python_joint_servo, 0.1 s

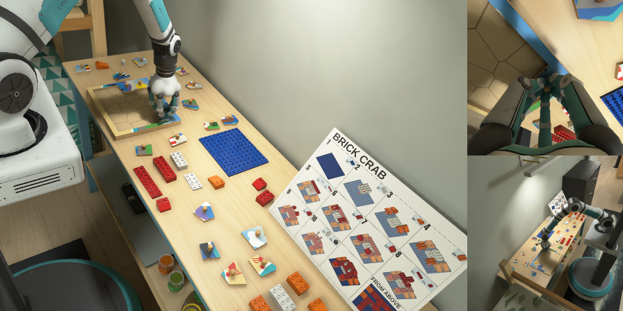R joints -33 53 94 -1 34 130, 531 298 39, -1 -2 -100, -12 -99 2, 8, tips 0 -10 146, 13 -4 146, 8 12 146, -7 10 146, -10 -2 148. Torso joints 715. Base. Camera 66 -612 792, 50 55 -67, 82 -55 16
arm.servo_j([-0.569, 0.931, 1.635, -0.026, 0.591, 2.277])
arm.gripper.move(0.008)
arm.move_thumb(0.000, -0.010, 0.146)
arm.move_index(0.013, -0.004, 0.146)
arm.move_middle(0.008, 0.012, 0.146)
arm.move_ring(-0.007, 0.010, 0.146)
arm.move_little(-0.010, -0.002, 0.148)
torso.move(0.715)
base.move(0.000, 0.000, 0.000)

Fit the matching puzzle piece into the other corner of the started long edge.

arm.servo_j([-0.569, 0.929, 1.637, -0.027, 0.592, 2.278])
arm.gripper.move(0.009)
arm.move_thumb(0.000, -0.011, 0.146)
arm.move_middle(0.008, 0.013, 0.146)
arm.move_ring(-0.008, 0.010, 0.146)
arm.move_little(-0.011, -0.002, 0.148)
